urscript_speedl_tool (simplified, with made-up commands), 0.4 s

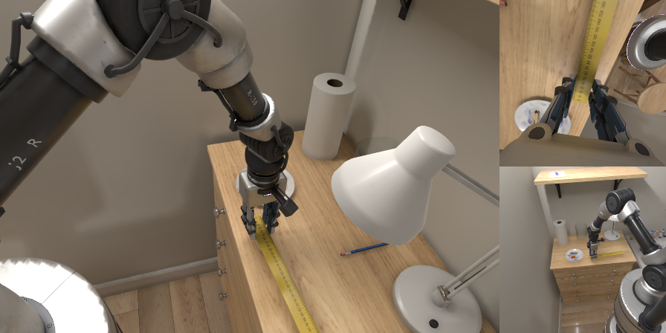R 44 631 466, 1 100 1, -93 1 -36, 33. Camera 690, 2 70 72, 100 -4 0

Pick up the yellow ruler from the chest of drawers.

speedl(in_tool([-0.026, 0.063, -0.054, 0.00, 0.00, -0.64]), a=5)
rq_move(255)
